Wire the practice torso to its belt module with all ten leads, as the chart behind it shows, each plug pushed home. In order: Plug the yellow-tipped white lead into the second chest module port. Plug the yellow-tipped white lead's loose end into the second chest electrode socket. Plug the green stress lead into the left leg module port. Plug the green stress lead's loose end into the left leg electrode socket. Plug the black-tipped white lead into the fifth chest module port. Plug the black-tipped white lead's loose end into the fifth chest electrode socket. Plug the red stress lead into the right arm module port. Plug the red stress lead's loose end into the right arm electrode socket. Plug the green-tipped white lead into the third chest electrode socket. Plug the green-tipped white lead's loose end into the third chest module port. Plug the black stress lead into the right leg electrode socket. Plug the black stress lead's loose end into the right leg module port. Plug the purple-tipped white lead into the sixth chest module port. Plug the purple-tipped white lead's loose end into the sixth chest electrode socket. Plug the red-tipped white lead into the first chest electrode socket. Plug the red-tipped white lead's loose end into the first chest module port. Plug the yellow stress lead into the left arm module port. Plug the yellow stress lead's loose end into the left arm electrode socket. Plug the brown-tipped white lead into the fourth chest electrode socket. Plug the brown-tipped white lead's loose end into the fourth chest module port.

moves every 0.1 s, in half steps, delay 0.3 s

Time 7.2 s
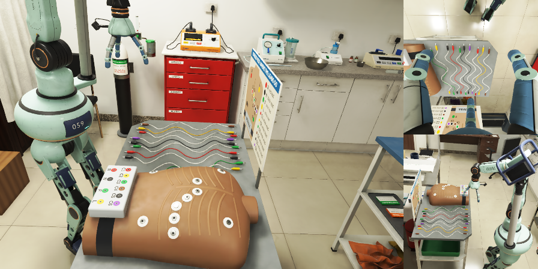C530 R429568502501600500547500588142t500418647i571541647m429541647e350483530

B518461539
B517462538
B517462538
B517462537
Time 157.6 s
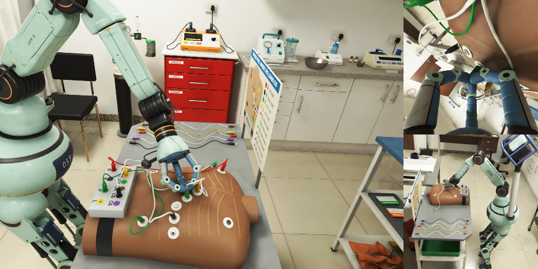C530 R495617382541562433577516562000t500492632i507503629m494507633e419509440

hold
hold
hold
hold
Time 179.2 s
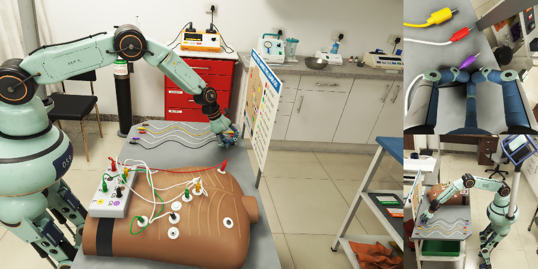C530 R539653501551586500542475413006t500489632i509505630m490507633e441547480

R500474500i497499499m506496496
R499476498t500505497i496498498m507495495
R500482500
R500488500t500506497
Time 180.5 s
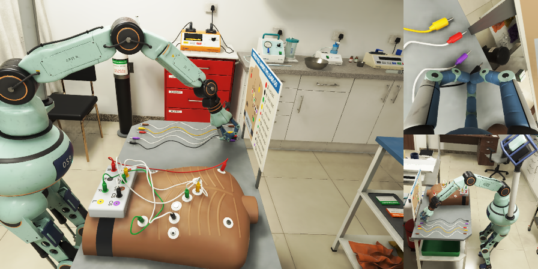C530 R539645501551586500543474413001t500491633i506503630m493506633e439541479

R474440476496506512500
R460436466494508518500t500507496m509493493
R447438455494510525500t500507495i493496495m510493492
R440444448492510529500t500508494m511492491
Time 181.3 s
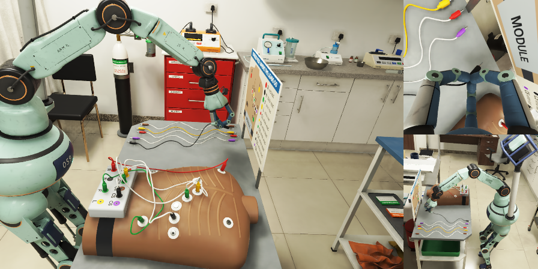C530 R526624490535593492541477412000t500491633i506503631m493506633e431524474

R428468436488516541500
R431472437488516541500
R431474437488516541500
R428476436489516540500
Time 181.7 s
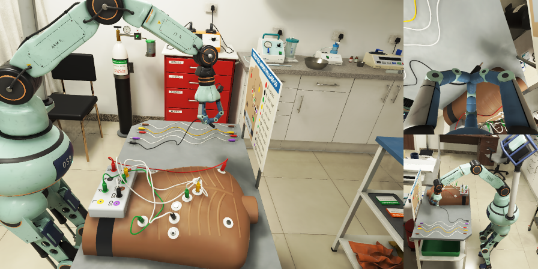C530 R510616477509598483537481409000t500492633i506503631m493506633e428518469

R427478435489516540500
R426480433488514538500
R426484433488514538500
R427486432489514535500
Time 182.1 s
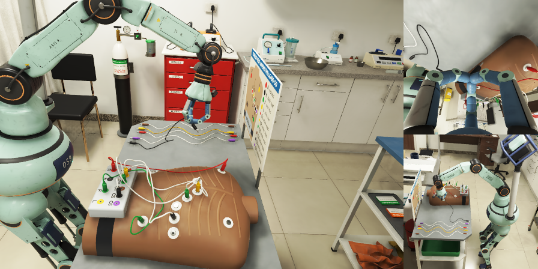C530 R494610463479595476532483407000t500492633i506503631m493506633e428517465

R430490433491512531500
R431500430492510529500
R437512428491508524500
R459528438493506516500
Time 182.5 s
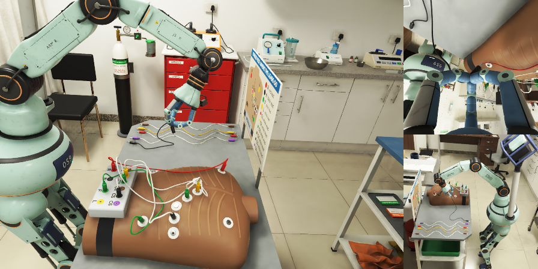C530 R477606448453584473526484405000t500492633i506503631m493506633e428517459

R479544447496504509500
R495548461499502506500t500507495i493496495m510492492
R504546472t500506496i494497496m508493493
R506536482
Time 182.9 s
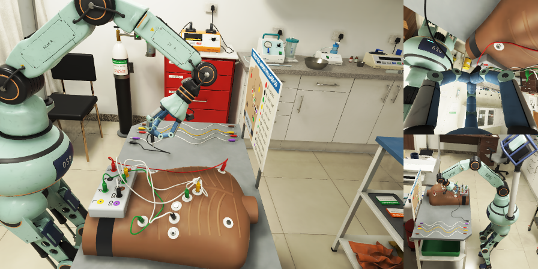C530 R464608434438573472523483404000t500492633i506503631m493506633e429517453

R504528488
R503514493
R501504497
hold
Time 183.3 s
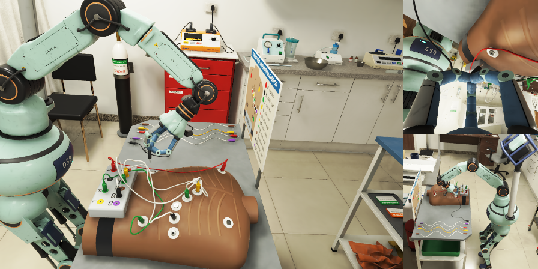C530 R464618427436572473522483404000t500492633i506503631m493506633e433523450

hold
hold
R501500497509496495500
R503502493514492489500
R503502493516490488500
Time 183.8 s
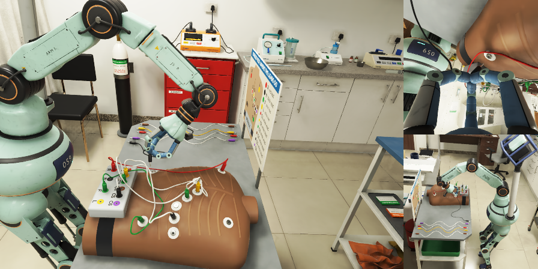C530 R464619426436572472522483404000t500492633i506503631m493506633e434524449

R502502496515492491500
R502500496510496494500
hold
R500500500
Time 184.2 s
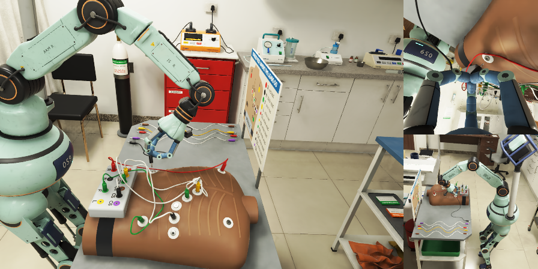C530 R465620425442578476526490404000t500492633i506503631m493506633e431521448

hold
hold
R500504500
R502508499502498499500
hold
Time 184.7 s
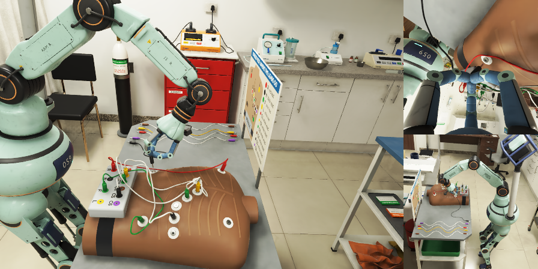C530 R465620425445580478528493404000t500492633i506503631m493506633e430519447

hold
hold
hold
hold
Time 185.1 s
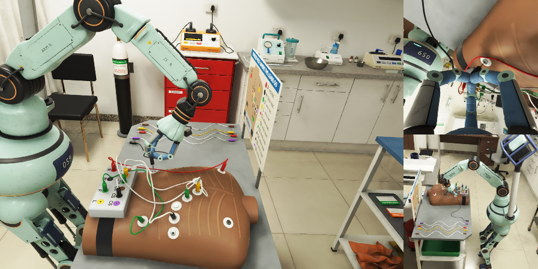C530 R465621425445581478529494404000t500492633i506503631m493506633e430520447

hold
R503502501
R504504500502500499500
R504504500
R503504498
R501504497
R498502497
R495502496
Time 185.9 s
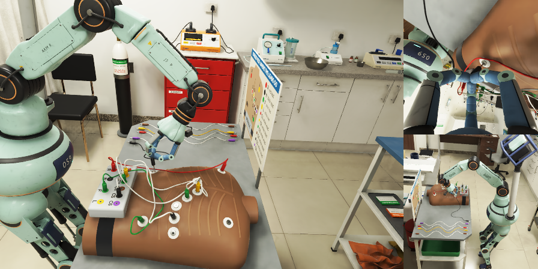C530 R466622425445581479529494404000t500492633i506503631m493506633e430520447

R495502496
R496502498
R496502498499500498500
R498502497
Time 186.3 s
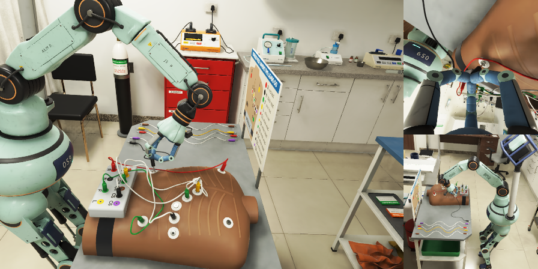C530 R466622424445581479529494404000t500492633i506503631m493506633e431520446

R499502498
hold
R502504499
R503504498
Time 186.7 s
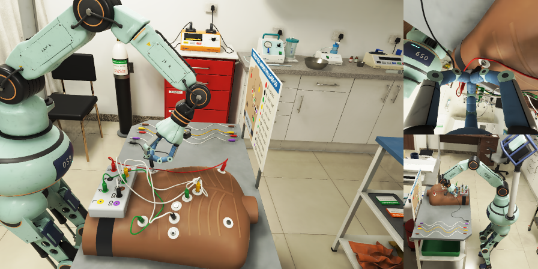C530 R465623423446581478529494404000t500492633i506503631m493506633e430520446

R504504500m509493493
R504506500t500508495i493496495m510493492
Rt500508494i492496494m511492491
Rt500509494i491495494
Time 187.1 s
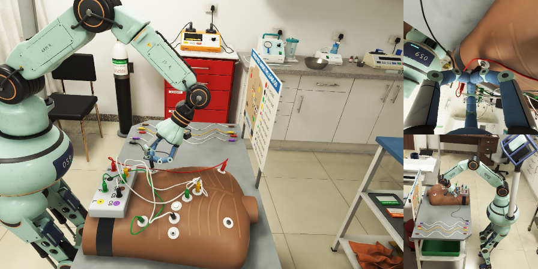C530 R465623423446581478529494404000t500492633i506503631m493506633e430520446

hold
Rm512492490
hold
R502506496
R502508496
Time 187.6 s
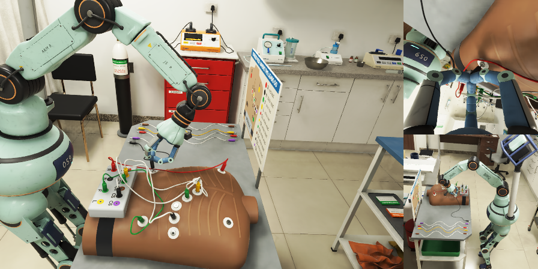C530 R466624423446581478529494404000t500492633i506503631m493505633e431521446

R501510494
R500510496
R501512494
R503512493
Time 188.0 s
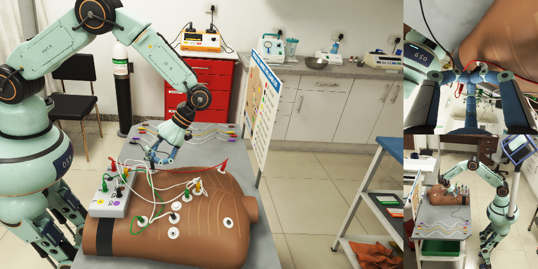C530 R466624423446581478529494404000t500492633i506503631m493505633e431521446

R502514492
R500516493
R501512494
hold
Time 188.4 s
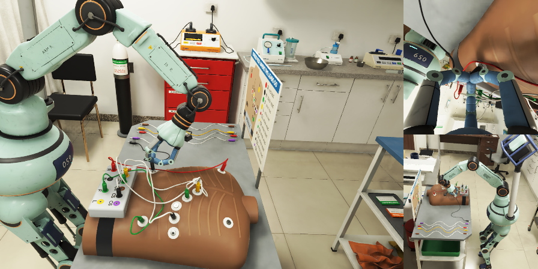C530 R466625423446581478529494404000t500491633i506503631m493505633e432522446

R500510493
hold
hold
R501506497
R502502499t500505496i496499496m507495493
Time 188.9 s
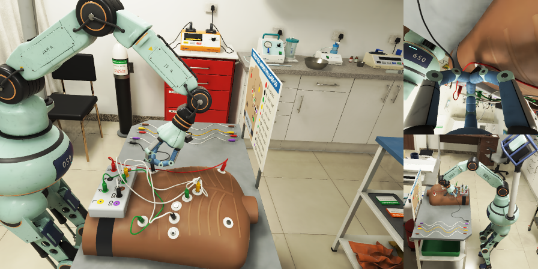C530 R466626422446581478529494404000t500491633i506503631m493505633e432522445

R502500499t500495499i505504500m497501497
R500498500500498500500t500489501i511507502m490505499
R501482506500496500500t500488501i512507502m489506500
R501464516506492501500m492505502
R499456529519478505500t500498500
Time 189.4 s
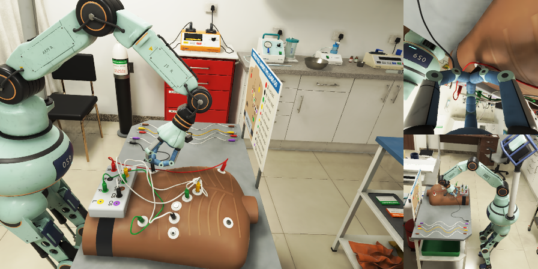C530 R467626422446581478529494404001t500490632i506503630m492505632e432522445

R496456540529464508500t500500499
R492466545534458509500
R491478546536456508500
R487488543536456508500
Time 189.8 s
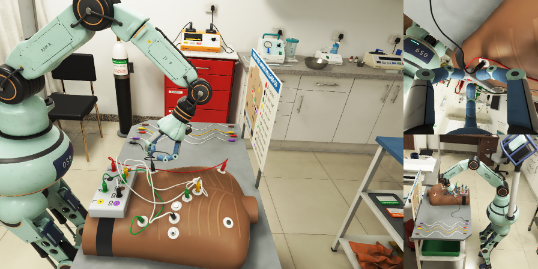C530 R467619426447582479537500407025t500479633i517510632m483510633e429518447

R487494543536456508500
R488496541536454508500
R488498541535456507500
R488502538535456507500
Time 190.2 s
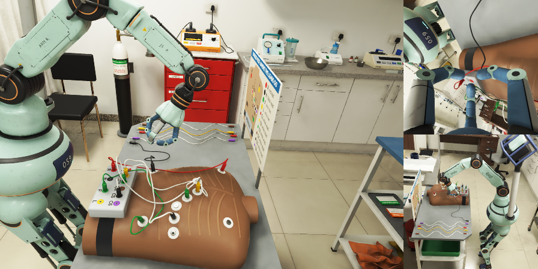C530 R465614436448584483565525428025t500480632i518510632m482511633e425513451

R487502536535454507500
R489504535534454505500
R487506536534454505500
R487506536534454505500
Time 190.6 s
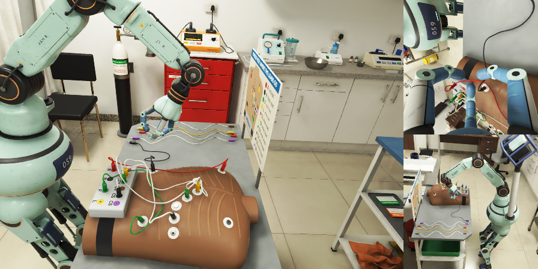C530 R462613445449585487582544464025t500480632i518510632m482511633e423511454

R488506533534456505500
R489508532535456504500
R488508533535454504500
R486508534534454502500
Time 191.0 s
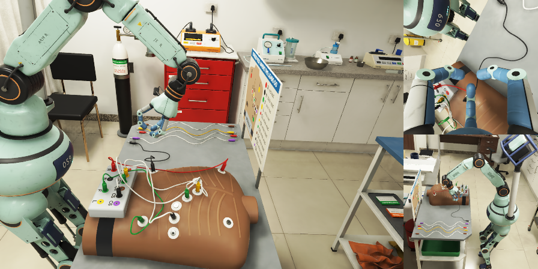C530 R459615453450586490586551507025t500480632i518510632m482511633e421509457

R488510533533454501500
R488512533534452502500
R489512535534452502500
R487514536533454501500
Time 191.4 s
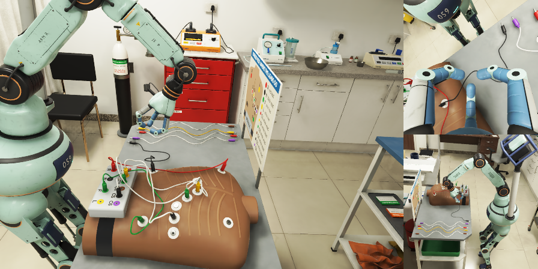C530 R456616460450587495575546548025t500480632i518510632m482511633e420508459

R484514536533454501500
R486516534532454499500
R487518536534454498500
R484520538535454500500
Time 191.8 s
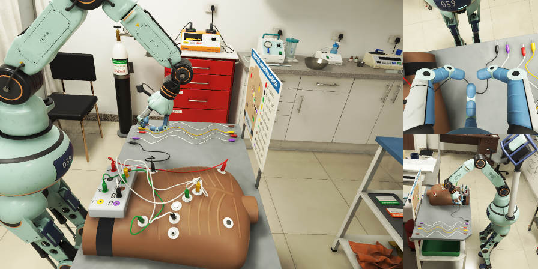C530 R454619468450587499550530581025t500480632i518510632m482511633e420508461

R484522538532454499500
R485528540533452496500
R482532539533454496500
R480540540531456497500
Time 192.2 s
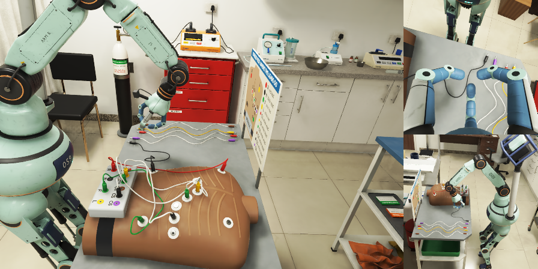C530 R450623477451587503518507598025t500480632i518510632m482511633e420508464

R479548539528460497500
R481550530518476498500
R485548521
R488538512502498499500
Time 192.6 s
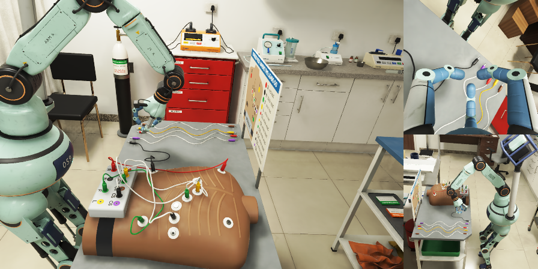C530 R446630486451587506482483597025t500480632i518510632m482511633e422511468

R491530505
R497516502
hold
R500500500
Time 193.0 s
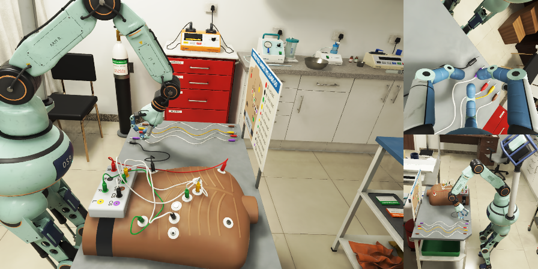C530 R443641491450587507470475592025t500480632i518510632m482511633e425516472

hold
hold
R493508500500502500500
R487516501
R485518502
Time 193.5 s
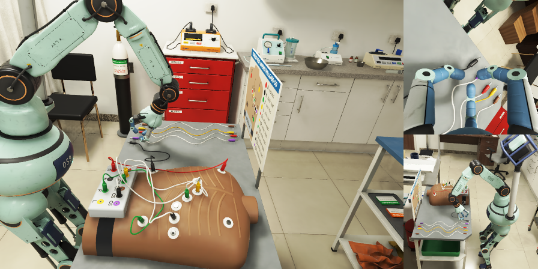C530 R443643491451587508470475592025t500480632i518510632m482511633e426517472

R485518502500502500500
R488520503
R489520502
R491520501
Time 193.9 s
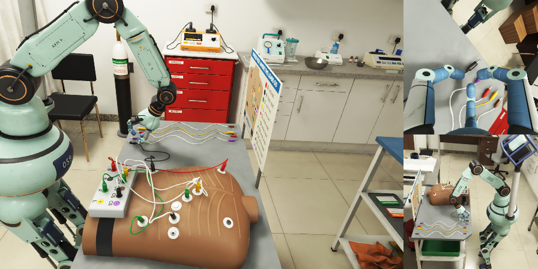C530 R440646491451587508471475593025t500480632i518510632m482511633e427518472

R491520501
R493518500
R497514499
R500508500
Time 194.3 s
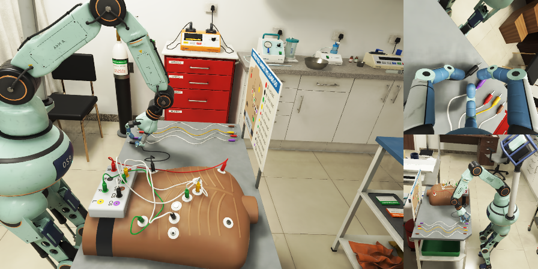C530 R438651492451587508472475593025t500480632i518510632m482511633e428520473

hold
Rm499499500
hold
Rt500505501i496498501m504496500
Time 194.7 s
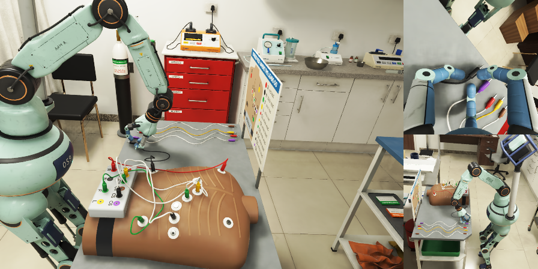C530 R437653492451587508472475593025t500480632i518510632m483511633e429521474

R498504501i496498500m504497500
R498506501i496498500m504497500
Rt500504500i495497500m504497500
R498506501t500504500m504497500
R498508501t500504500i496498500m504497500
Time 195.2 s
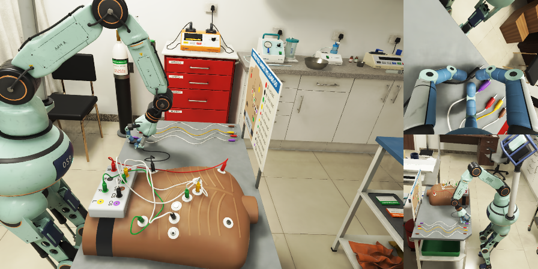C530 R437653492451587508472475593017t500484633i515509633m486509633e429521474

R500510500t500504500i500501500m504497500
Rt500499500m504497500
Rt500499500m503496500
R498508501t500501500i499499500m501498499
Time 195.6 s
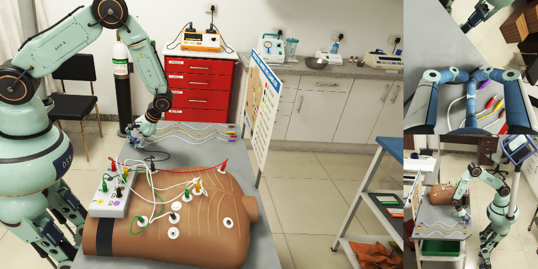C530 R437653492451587508472475593009t500488633i513507632m491507632e430522474

Rt500503499i495497498m503496497
Rt500504498m503496496
hold
R498506501
R499500498
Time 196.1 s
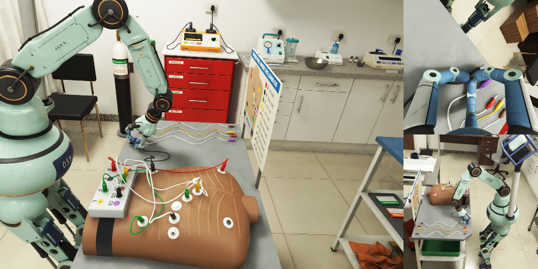C530 R437653492451587508472475593008t500489632i514508632m493506633e430522474

R501490497
R502482499
R500478500t500504498i497499499m504496497
R500476500m505495496
R500476500t500505497i497498498m506495495
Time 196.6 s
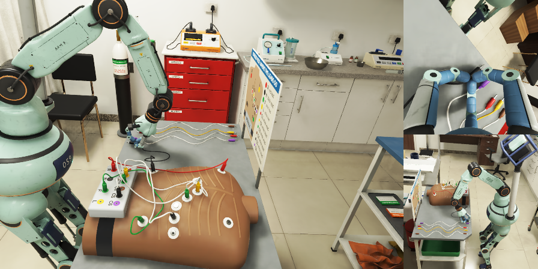C530 R437653492451587508472475593005t500490632i510506630m493506632e429521474

R500482500t500506497i496498498m507494495
R500488500
R500494500t500504498i499500500m505495496
R500498500t500505497i498499499m507494494
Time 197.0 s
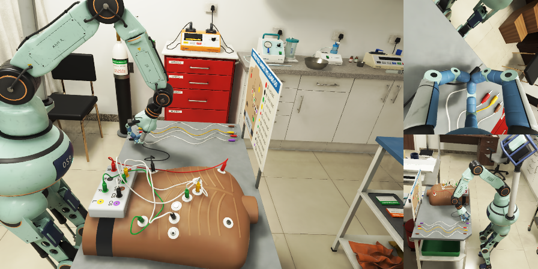C530 R437647492451587508472475593003t500490632i508505630m493506632e427518473

Rt500506497i497498499m508493494
hold
hold
Rt500506496i496498498
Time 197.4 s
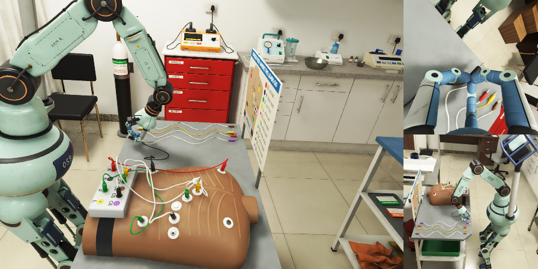C530 R437646492451587508472475593001t500491632i507504629m493506633e426517473

hold
hold
R501480497499500498500
R500460493497504499500
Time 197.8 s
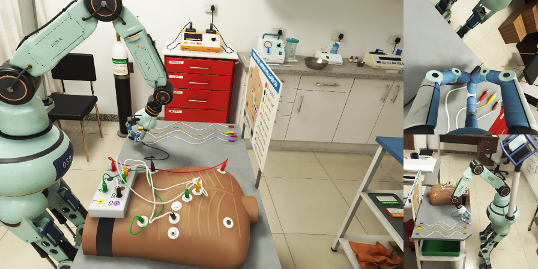C530 R437646492451587508472475593001t500491633i507504630m493506633e426517473

R499450487493522504500
R499448479488540507500
R501452476486548508500t500507496i496498497m509492493
R502458473486548508500
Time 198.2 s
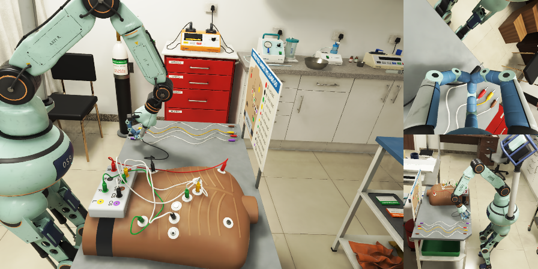C530 R437641491452587508473476593001t500491633i507504630m493506633e423513472

R501464471486548508500
R502468473487550510500
R500472474486548511500t500505497i498499499m506494495
R501472471486548511500
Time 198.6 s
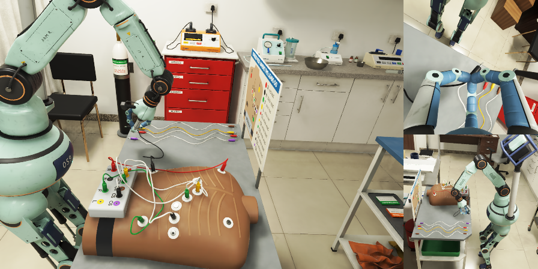C530 R437631486451586517507485599001t500492633i507504630m494506634e418507465

R499476472488546512500
R502478473487548513500t500506496i497499498m507493494
R502480473488548515500i496498498m508492493
R499480472488548515500t500507495i495497497m510492492
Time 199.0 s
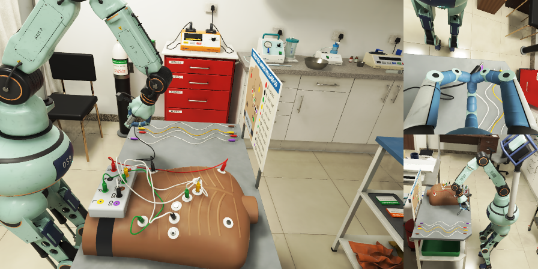C530 R437624480453584526544497590001t500492633i507504630m494506634e414503459

R499480472488548515500i496498497m509492492
R500482474488548515500
R502482473491548515500
R501484471491546515500
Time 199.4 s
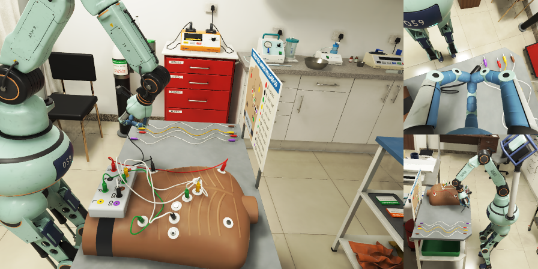C530 R438619474456582536573510568001t500492633i507503631m494506634e411500454

R499484472492546517500
R500484474492546517500
R500486474490548518500
R500486474491548520500t500508495i495498497m510492492
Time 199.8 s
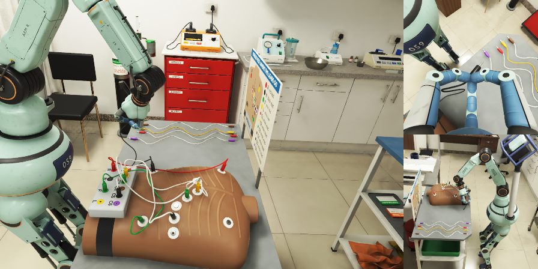C530 R438615468461581545590523536000t500492633i507503631m494506634e407498449

R500486474493548519500t500508494i494497495m511491490
R499488472494546518500t500508495i495498497m509491492
R499488472495546519500t500508494i494497495m511491490
R500488474495548522500t500507495i495498497m509492492
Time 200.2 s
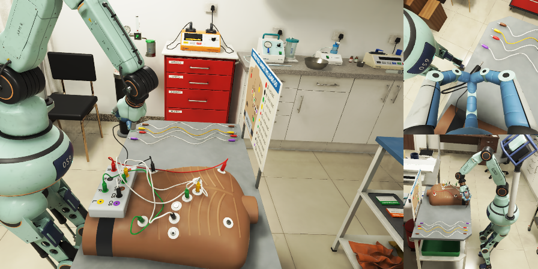C530 R438612463468579552593538500000t500492633i507503631m494507634e404496445

R500488474497548521500m510491492
R500488474495546519500t500508494i494497495m511491490
R499488472497546521500t500509493i493496494m512490489
R498488473499546522500t500510493i492496494
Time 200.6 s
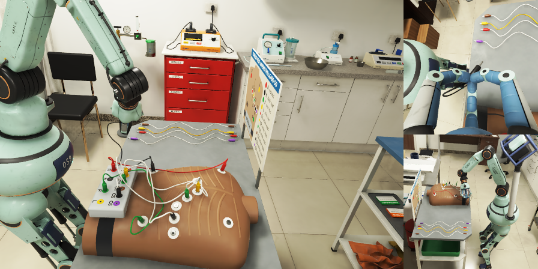C530 R438609457477577559580550466000t500492633i507504631m494507634e400495441

R500490474499546522500
R500490474499546522500
R499490472501546521500
R499490472502548522500
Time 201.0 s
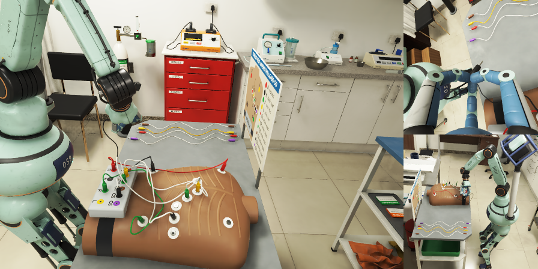C530 R439606451487575565554560441000t500492633i507503631m494507634e397494439

R499490472504546521500
R499490472504544521500
R502490473505546523500
R501490471506546522500
